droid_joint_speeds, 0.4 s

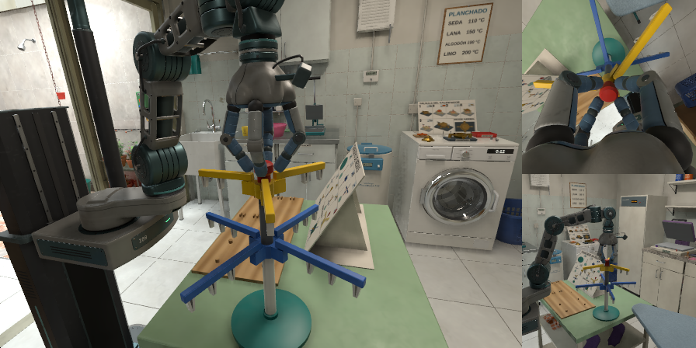R joints -20 46 13 71 -2 96 150, 556 -105 353, 0 0 -100, -99 -11 0, 35, tips 0 -27 157, 27 0 157, 0 27 157, -27 0 157. Torso joints 593. Base. Camera 676 -520 471, -28 91 -30, 96 28 -5

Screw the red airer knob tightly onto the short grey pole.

[0.18, -0.24, -0.09, 0.12, -0.09, -0.03, -1.90, 0.70, 0.000, -0.006, 0.002, 0.005, 0.000, 0.001, 0.000, 0.006, 0.003, -0.008, 0.000, 0.000, 0.001, 0.000, 0.000, -0.002]
